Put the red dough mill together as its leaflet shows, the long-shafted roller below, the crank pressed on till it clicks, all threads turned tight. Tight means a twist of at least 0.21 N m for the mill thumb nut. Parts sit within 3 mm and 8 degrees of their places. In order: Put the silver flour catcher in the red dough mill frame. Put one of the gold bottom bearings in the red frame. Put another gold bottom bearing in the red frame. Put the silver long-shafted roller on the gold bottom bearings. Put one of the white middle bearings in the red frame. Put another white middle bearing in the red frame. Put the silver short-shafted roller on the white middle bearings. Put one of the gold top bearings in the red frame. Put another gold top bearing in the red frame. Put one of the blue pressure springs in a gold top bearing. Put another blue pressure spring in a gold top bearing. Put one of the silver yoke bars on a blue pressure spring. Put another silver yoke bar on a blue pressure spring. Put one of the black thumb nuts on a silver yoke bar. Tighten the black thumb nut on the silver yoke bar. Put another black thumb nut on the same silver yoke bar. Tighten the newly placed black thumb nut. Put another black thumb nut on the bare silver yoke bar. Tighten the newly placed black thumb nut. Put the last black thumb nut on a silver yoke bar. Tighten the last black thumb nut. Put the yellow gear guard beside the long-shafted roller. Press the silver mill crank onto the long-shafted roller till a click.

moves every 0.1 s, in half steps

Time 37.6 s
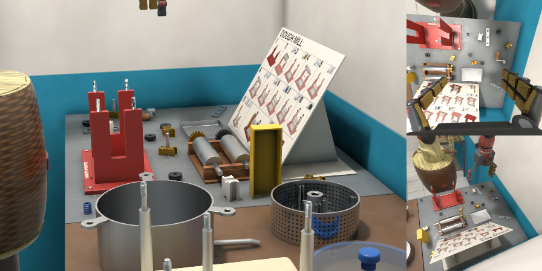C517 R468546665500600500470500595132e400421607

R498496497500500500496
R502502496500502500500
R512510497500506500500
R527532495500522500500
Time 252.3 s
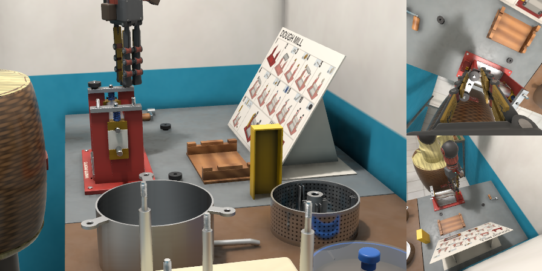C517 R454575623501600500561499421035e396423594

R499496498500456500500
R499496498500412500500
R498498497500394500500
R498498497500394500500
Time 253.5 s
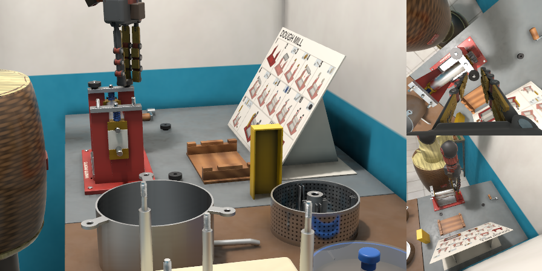C517 R454575623501600501528499596035e396423594

R498496497499394498500
R498496497499394498500
R499498498500392500500
R499498498500392500500
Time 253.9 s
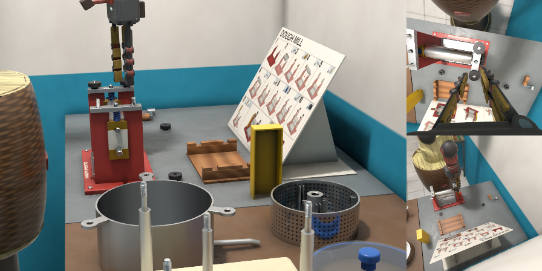C517 R454575623501600501452500588035e396423594

R499498498500394500500
R498498497500394500500
R498496497502394499500
R499496498502394499500
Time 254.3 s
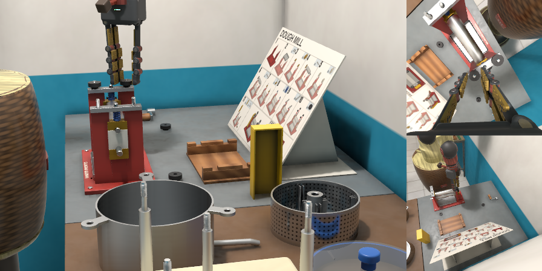C517 R454575623500600501404500528035e396424594

R499496498499392498500
R499498498499392498485
R499498498500394500500
R500498496500400500500
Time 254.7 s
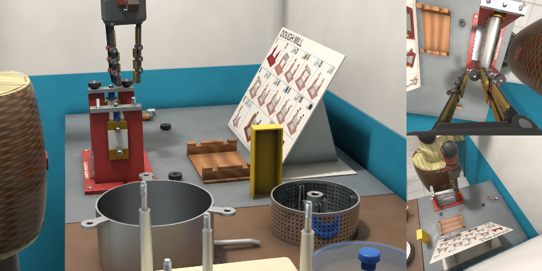C517 R454575623500600501413500451035e396424594

R500496496500436500500
R498496497502484499500
R499496498502540499500
R499496498500582500500
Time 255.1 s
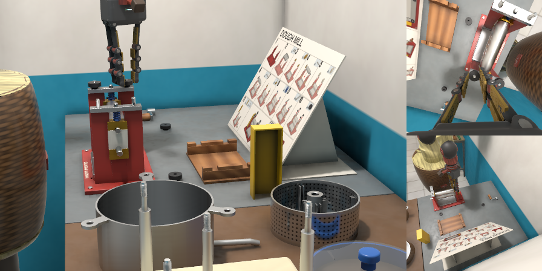C517 R454575623500600501412501453028e396424594

R499496498500602500500
R499496498500606500500
R499496498500606500500
R499496498501604502500
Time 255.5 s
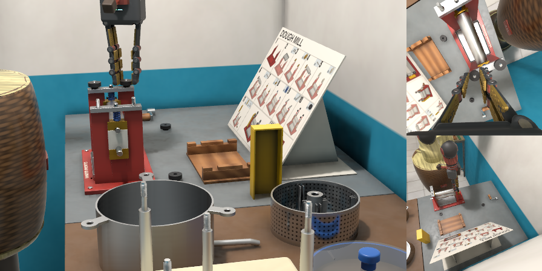C517 R454575623501600501404501529027e396424594

R499496498501604502500
R499496498501604502500
R499496498502606499500
R499496498502606499500
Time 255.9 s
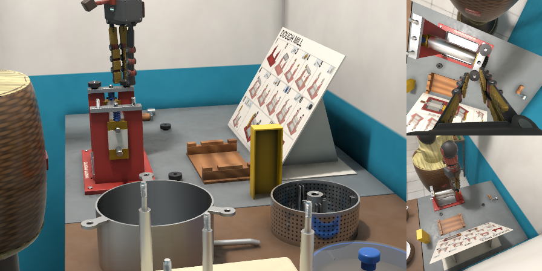C517 R454575623501600501452500587027e396423594

R499496498503606501500
R500496500501604502500
R500496500501604502500
R500496500502606499500
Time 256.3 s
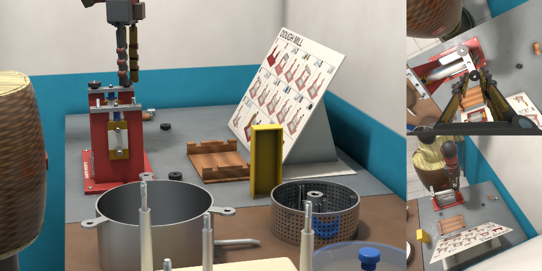C517 R453576623500600500526500596027e396424594

R500496500502606499500
R500496500502604499500
R502496499502606499500
R502496499500608500500
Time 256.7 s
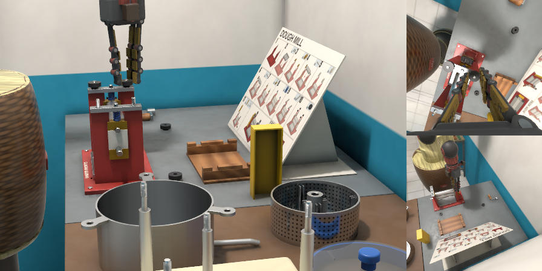C517 R453575623501600500586499551027e396423594

R502496496500608500500
R501496495502600499500
R501496495501564497500
R500496496499526498500
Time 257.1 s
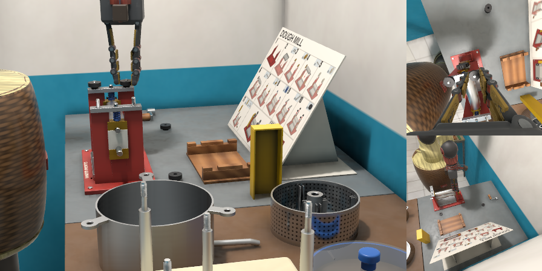C517 R453575623501600500600499497027e396423594

hold
R502496499500502500500
hold
hold
R502496499502548499500
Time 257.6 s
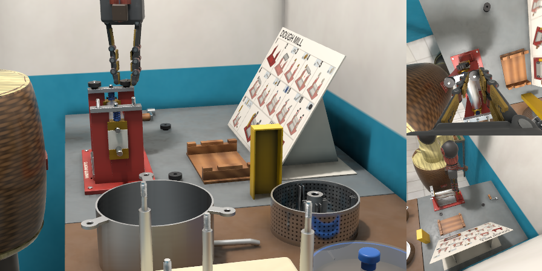C517 R453575623500600500600500496027e396423594

R502496499502586499500
R502496496502566499500
hold
R500496496499506498500
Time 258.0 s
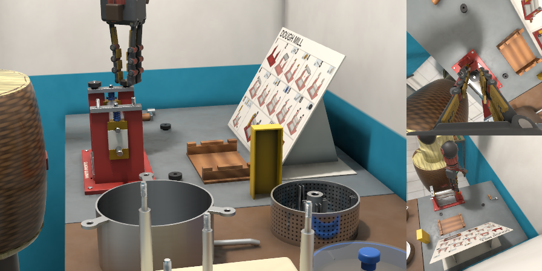C517 R454575623500600501590500456027e396423594

hold
R500496496500500500504
hold
hold
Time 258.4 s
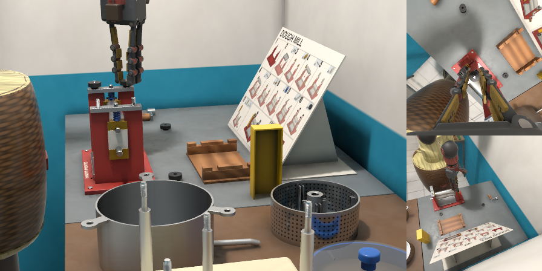C517 R454575623500600501589500455027e396423594

R500496496500546500500
R500496496500584500500
R499498494500566500500
R500498496499526498490
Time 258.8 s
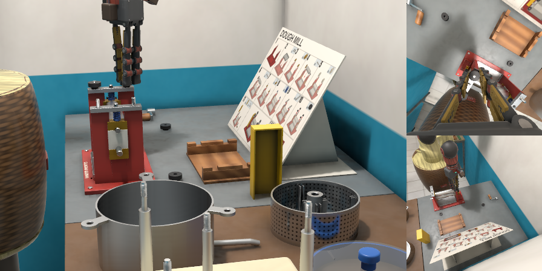C517 R453575623500600501565500424028e396423594

hold
hold
R502498496500500500500
hold
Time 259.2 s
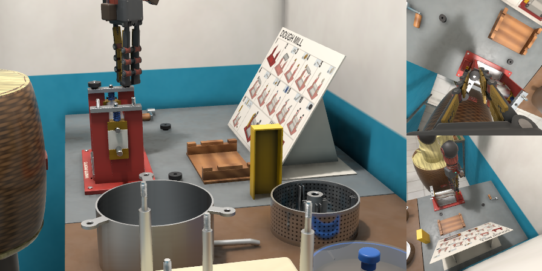C517 R453575623500600500564500423027e396423594

Re491508496
hold
hold
hold
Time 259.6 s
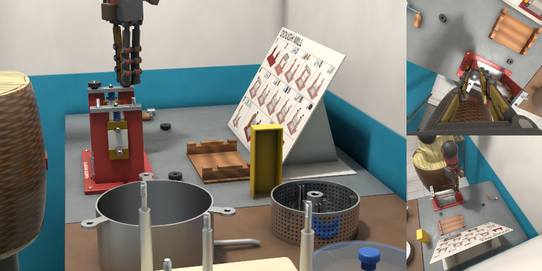C517 R453575623500600500564500423027e396424594

R501496497501500497510
R501496497501500497508
R502496496500500500500
hold
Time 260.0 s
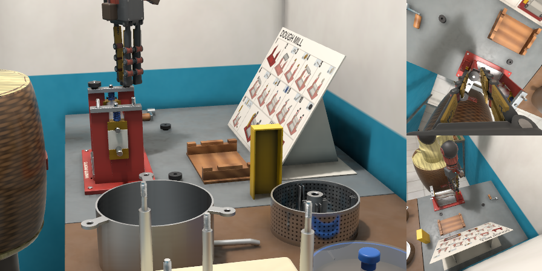C517 R454575623500600500564500423035e395424594

hold
hold
R496498498
hold
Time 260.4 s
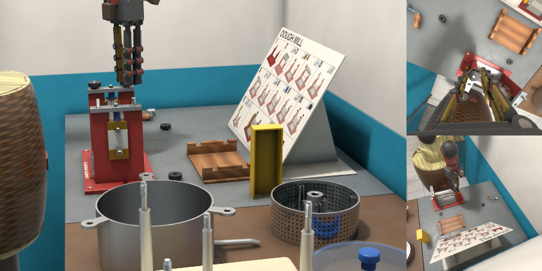C517 R454575623500600500564500423035e395424594

hold
hold
R499498498500454500500
R499496498500408500500
R498496497502390499500
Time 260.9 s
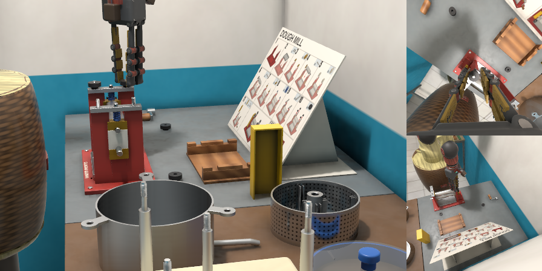C517 R454575623500600500585500448035e396424594

R498496497502388499500
R498498497499388498500
R499498498499388498500
R499498498500388500500
